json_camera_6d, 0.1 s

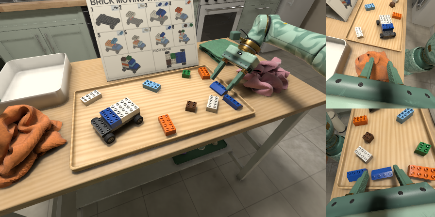R 213 -98 571, -55 77 33, -50 -61 62, 70. L -366 1 324, 58 40 71, 34 67 -66, 37. Base. Head -21 45. Camera 380, 0 -70 -71
{"right": {"position": [0.213, -0.098, 0.571], "rotation": [-0.674, -0.175, -0.718, -0.497, -0.612, 0.615], "gripper": 0.070}, "left": {"position": [-0.366, 0.001, 0.324], "rotation": [0.742, -0.622, -0.249, 0.343, 0.672, -0.656], "gripper": 0.037}, "base": [0.000, 0.000, 0.000], "head": [-0.362, 0.788]}

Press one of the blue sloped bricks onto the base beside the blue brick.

{"right": {"position": [0.213, -0.088, 0.582], "rotation": [-0.673, -0.175, -0.719, -0.497, -0.613, 0.614], "gripper": 0.070}, "left": {"position": [-0.366, 0.001, 0.324], "rotation": [0.742, -0.622, -0.249, 0.343, 0.673, -0.656], "gripper": 0.037}, "base": [0.000, 0.000, 0.000], "head": [-0.363, 0.790]}
